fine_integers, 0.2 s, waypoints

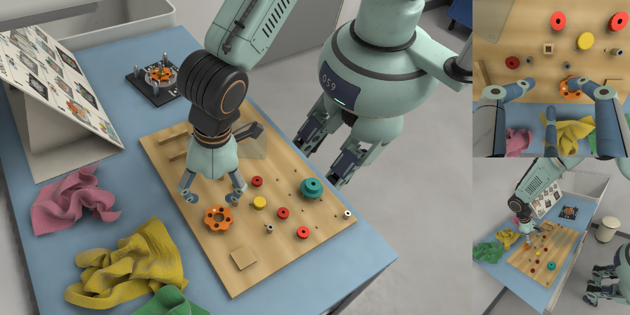R 555 155 61, 0 -1 -100, 48 88 -1, 60, tips 0 -38 147, 32 19 147, -33 19 147. Base. Camera 740 479 606, -38 -52 -77, -85 53 6
55471,15529,6080,-7802,-30410,168,5962,0,-3771,14679,3239,1928,14711,-3308,1874,14696,0,0,0

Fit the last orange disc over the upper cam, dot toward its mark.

56286,19612,5436,-6964,-30641,1,5966,0,-3780,14677,3243,1941,14705,-3322,1872,14689,4,2,-1
